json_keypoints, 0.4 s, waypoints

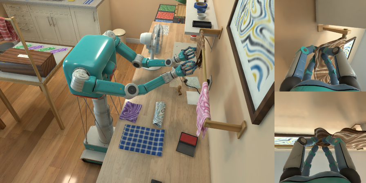R 708 17 1260, 80 6 59, -43 75 50, 19, tips 0 -17 123, 16 0 123, 0 16 123, -16 0 123. L 719 216 1251, 79 0 62, -44 70 56, 9, tips 0 12 122, 12 0 122, 0 -11 122, -12 0 122. Base. Camera 560 -1078 2011, -15 71 -69, 98 20 -1
{"right": {"points": [611.5, 9.8, 1189.0, 716.3, 2.1, 1250.2, 699.6, 31.6, 1270.0], "thumb": [0.0, -16.6, 123.4], "index": [15.7, 0.0, 123.2], "middle": [0.0, 16.0, 123.2], "ring": [-16.0, 0.0, 123.0]}, "left": {"points": [624.7, 216.1, 1177.7, 713.0, 226.4, 1259.6, 725.6, 206.0, 1243.4], "thumb": [0.0, 11.7, 122.5], "index": [12.3, 0.0, 121.8], "middle": [0.0, -10.6, 122.2], "ring": [-12.2, 0.0, 122.1]}, "base": [0.0, 0.0, 0.000]}

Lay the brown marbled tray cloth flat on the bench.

{"right": {"points": [612.2, 9.3, 1188.0, 716.4, 2.1, 1250.4, 699.4, 31.8, 1269.8], "thumb": [0.0, -16.8, 123.4], "index": [16.0, 0.0, 123.3], "middle": [0.0, 16.4, 123.3], "ring": [-15.9, 0.0, 123.5]}, "left": {"points": [624.4, 216.4, 1177.6, 710.5, 230.2, 1262.4, 727.5, 202.6, 1240.5], "thumb": [0.0, 16.2, 123.2], "index": [15.8, 0.0, 123.5], "middle": [0.0, -16.2, 123.5], "ring": [-16.3, 0.0, 123.3]}, "base": [0.6, 0.0, 0.000]}
